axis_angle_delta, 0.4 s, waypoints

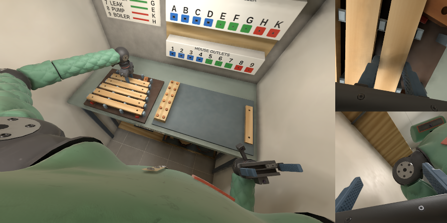R 270 -245 1220, -19 5 98, -39 91 -12, 110. L 714 511 915, 0 0 -100, 100 -1 0, 41. Base. Camera 122 27 1631, 50 16 -85, 31 -95 0

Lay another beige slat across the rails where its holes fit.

right position: 0.0 0.0 0.0; rotation: 1.00 0.01 0.00 0.1
left position: 0.1 -0.1 -0.2; rotation: -0.80 0.58 0.18 0.2; gripper: 5.6
base: 0.0 0.0 0.0
